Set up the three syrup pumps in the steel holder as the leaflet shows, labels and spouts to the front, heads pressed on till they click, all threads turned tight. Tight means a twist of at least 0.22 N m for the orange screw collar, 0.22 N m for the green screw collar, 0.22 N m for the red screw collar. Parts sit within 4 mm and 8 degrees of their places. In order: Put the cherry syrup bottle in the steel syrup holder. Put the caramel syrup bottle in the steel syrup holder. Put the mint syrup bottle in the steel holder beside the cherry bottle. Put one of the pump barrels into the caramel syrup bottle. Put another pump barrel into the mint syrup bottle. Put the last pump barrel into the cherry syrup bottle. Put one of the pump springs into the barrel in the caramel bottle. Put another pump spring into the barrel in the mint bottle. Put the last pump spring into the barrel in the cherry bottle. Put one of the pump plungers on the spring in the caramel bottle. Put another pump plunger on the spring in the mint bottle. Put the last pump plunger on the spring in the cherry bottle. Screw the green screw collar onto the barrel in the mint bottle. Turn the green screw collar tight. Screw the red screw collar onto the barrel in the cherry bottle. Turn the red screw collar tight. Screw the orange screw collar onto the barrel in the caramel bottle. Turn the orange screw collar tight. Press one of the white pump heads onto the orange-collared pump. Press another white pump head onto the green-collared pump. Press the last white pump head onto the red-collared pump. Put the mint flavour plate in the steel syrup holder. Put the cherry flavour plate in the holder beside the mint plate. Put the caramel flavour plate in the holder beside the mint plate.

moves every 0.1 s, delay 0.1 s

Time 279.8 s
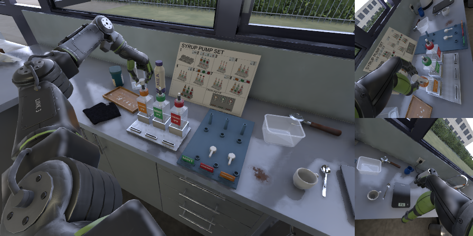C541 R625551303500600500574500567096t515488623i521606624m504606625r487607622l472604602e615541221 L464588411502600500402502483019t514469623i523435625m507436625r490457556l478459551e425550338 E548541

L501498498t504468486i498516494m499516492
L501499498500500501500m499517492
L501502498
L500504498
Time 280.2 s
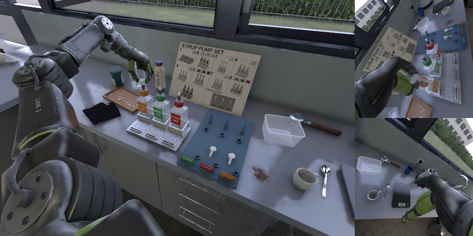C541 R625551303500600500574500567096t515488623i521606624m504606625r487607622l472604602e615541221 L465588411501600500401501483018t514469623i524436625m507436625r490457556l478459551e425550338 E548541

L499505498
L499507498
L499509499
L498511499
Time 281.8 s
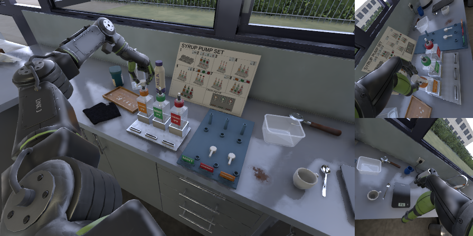C541 R625551303500600500574500567096t515488623i521606624m504606625r487607622l472604602e615541221 L465589411501600499401501483024t513472623i524433625m505434625r490457556l478459551e424551338 E548541

L500497498t500505500i500497500m500496500r500501501l500501501
L500487498t501505500m501497500r500501504l501503503
L502477497i500497500m501497500l500501504
L509475492t502502501r500501507l500501503
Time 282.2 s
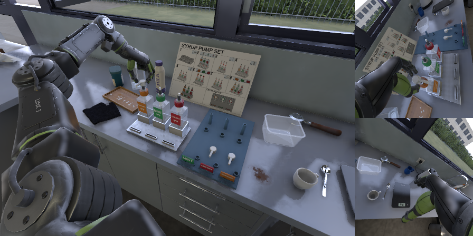C541 R625551303500600500574500567096t515488623i521606624m504606625r487607622l472604602e615541220 L465585411501600499401501483032t513477624i524430625m506430625r490459559l479461554e425550338 E548541

L518478485t501503501i500497501m501497501l500499504
L529487477500499500500r500501505
L539495470t501501500r500500502l500500503
L544500467m500499500r500500501
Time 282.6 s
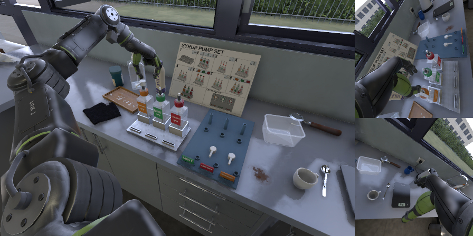C541 R625551303500600500574500567096t515488623i521606624m504606625r487607622l472604602e615541221 L477580402501600500402501482037t514480624i524427626m506427626r490460565l478460558e422551336 E548541

L546501467500499500500r500500501
L545506467l501500501
L544512467
L541518470
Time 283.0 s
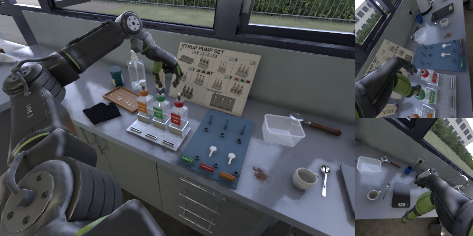C541 R625551303500600500574500567096t515488623i521606624m504606625r487607622l472604602e615541221 L497583389500600500402500481037t515479624i524427626m506427625r490460566l479461559e420552335 E548541

L540524471500500500500
L537531473500499500500
L533535475
Re499500501 L531537476e511497507
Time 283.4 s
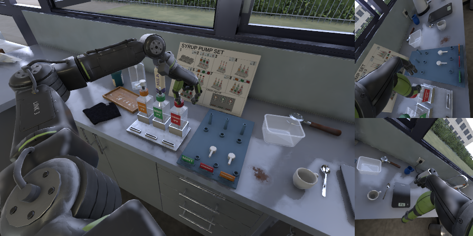C541 R625551303500600500574500567096t515488623i521606624m504606625r487607622l472604602e615541221 L513596378500600500402500480037t515479624i524427626m506427625r490460566l479460559e423552337 E548541

L530539477501499500500
L530538478
L530541477
L530539478
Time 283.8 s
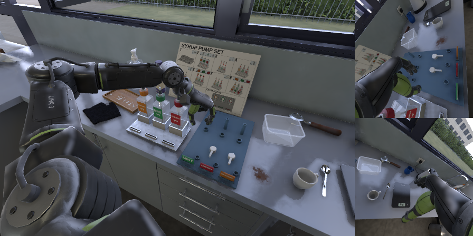C541 R625551303500600500574500567096t515488623i521606624m504606625r487607622l472604602e615541221 L526614368500600500402500479037t515479624i524427626m506427625r490460566l479460559e431551342 E548541

L528536480
L522529483
L515519488501499500500
L507509493
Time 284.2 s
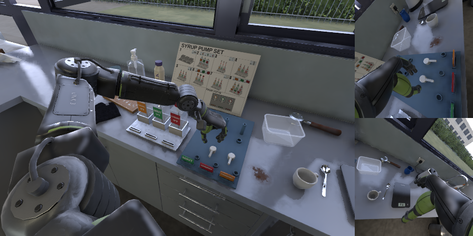C541 R625551303500600500574500567096t515488623i521606624m504606625r487607622l472604602e615541221 L536627361500600500402500479037t515479624i524427626m506427625r490460566l479460559e441552346 E548541

L502502497
hold
hold
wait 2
L500505499
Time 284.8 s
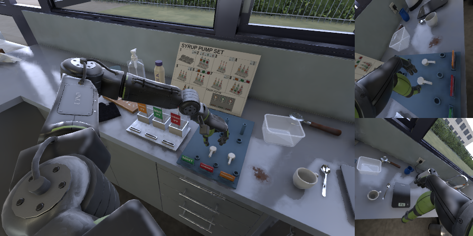C541 R625551303500600500574500567096t515488623i521606624m504606625r487607622l472604602e615541221 L536627361500600500402500479037t515479624i524427626m506427625r490460566l479460559e442553347 E548541

L500512500
L500518500e509503503
L500519500t500494500i500508500m500506500e510503503
L500516499t500497499i500503499m500502499
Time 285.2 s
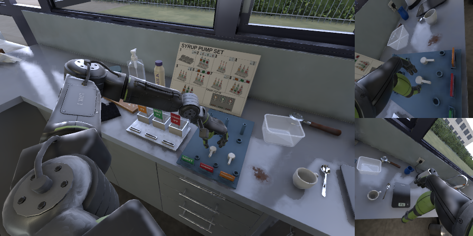C541 R625551303500600500574500567096t515488623i521606624m504606625r487607622l472604602e615541221 L536634361500600500402500479037t515479624i524427626m506427625r490460566l479460559e444554348 E548541

L500511498t501486497i499508498m500507498r500500498l500500499
L500504499t500497500i500506500m500505500r500500499l500500501
Lt499494501i500503501m500503501r500501500
Lt500503501i500499500m500499501r500500501
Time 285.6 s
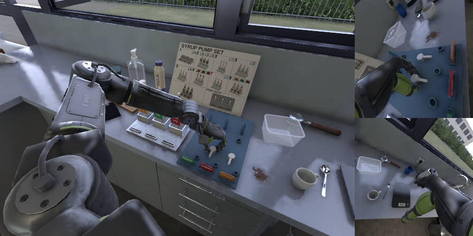C541 R625551303500600500574500567096t515488623i521606624m504606625r487607622l472604602e615541221 L536638361500600500402500479023t515472623i524434626m506434625r490460565l479461559e445555348 E548541

Lt501487496i499505498m500505498r500500499l500500499
L500498498t503475490i498512496m499512495r500500497l500500497
L499488499t504470487i498516495m499515494l501500497
L496477500502500499500i498516494m499514493r500500497
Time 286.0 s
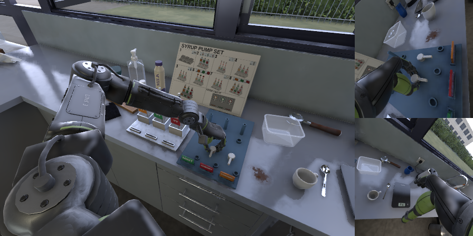C541 R625551303500600500574500567096t515488623i521606624m504606625r487607622l472604602e615541221 L536638361500600500402500479019t516468623i523434625m506434625r490460564l478460558e444555348 E548541

L485467503504500497500t503470487i498519493m500517493r500500497l501499498
L474462506506500496500t502473489i498518494m500515494l500500498
L467460509507500496500t501478492i498514496m500512496r500500497l500500498
L465460511507500497500t502475490i497515495m500512495r500500497l500500498
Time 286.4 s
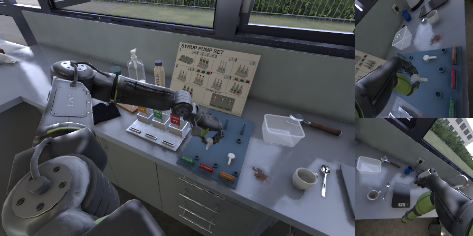C541 R625551303500600500574500567096t515488623i521606624m504606625r487607622l472604602e615541221 L529624364504600507402506479018t516469623i524435625m506435625r490460561l479460555e429554341 E548541

L465461511506500497500t502474489m500513495l500499498
L465461511506500496500r500499498l500499498
L465461512507500496500t502475490l500499498
L465461512507500497500r500499499l500499498e474514474
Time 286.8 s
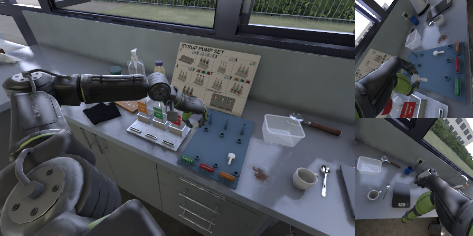C541 R625551303500600500574500567096t515488623i521606624m504606625r487607622l472604602e615541221 L514607370510598517403514480018t516469623i523435625m506435625r490460558l478459553e413557329 E548541

L464463514507500497500
L465465518507500496500t502476491m500512495r499499499
L465470525506500496500
L466475531506500496500
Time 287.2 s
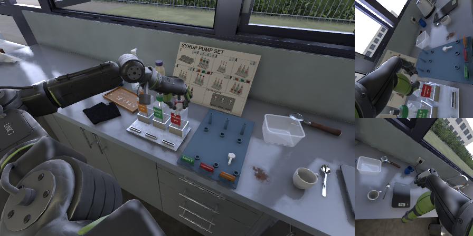C541 R625551303500600500574500567096t515488623i521606624m504606625r487607622l472604602e615541221 L499591378516595528404521481019t516469623i523435625m506435625r490459557l478458551e406562320 E548541

L469481536507500497500t502476491i498514496r500498499
L473487537507500497500m499511496e502503502
L481493530506500498500e505503506
L488497521504500498500t502477491
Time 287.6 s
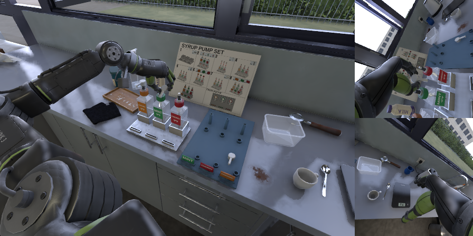C541 R625551303500600500574500567096t515488623i521606624m504606625r487607622l472604602e615541221 L486584394521591537405528484019t516469623i523435625m506435625r490457556l478458551e406563320 E548541

L494499510
L498498502
hold
hold
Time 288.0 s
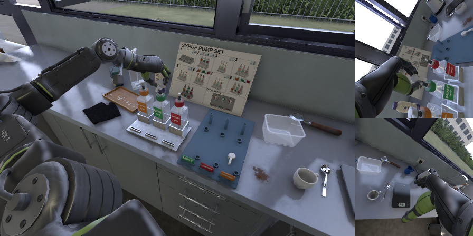C541 R625550303500600500574500567096t515488623i521606624m504606625r487607622l472604602e615541221 L484584399522590539406529485019t516469623i523435625m506435625r490457556l478458551e406563320 E548541

Lt502478492i499513495m500510496
L498501499501502501500
L497503499502504502500
L497503500502505502500
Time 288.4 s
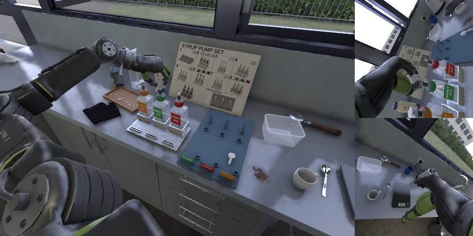C541 R625550303500600500574500567096t515488623i521606624m504606625r487607622l472604602e615541221 L484584399521590539405529487019t516469623i524435625m506435625r490457556l478458551e406563320 E548541

L497502499501505501500t502476491i498514496m500511496
L497502499501504501500t501481494i498511497m500508497
L498502499t501484495i498510498m500507498
L499502499i498510497
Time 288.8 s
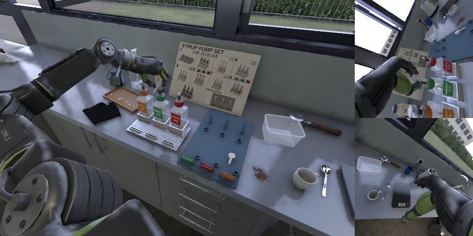C541 R625550303500600500574500567096t515488623i521606624m504606625r487607622l472604602e615541221 L482586399522589539404527493019t515469623i524436625m507435625r490457556l478458551e407563321 E548541

L500502499i498509497
L501501500
L502500501
L501500501497500502500
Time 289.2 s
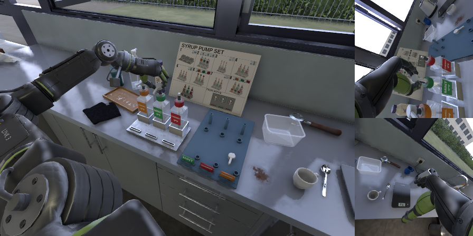C541 R625550303500600500574500567096t515488623i521606624m504606625r487607622l472604602e615541221 L483587400522589539404527493019t515470623i524435625m507435625r490457556l478458551e407563321 E548541

L501499502491500505500
L502498502486500507500
L503498503484500509500
L502498503484500509500
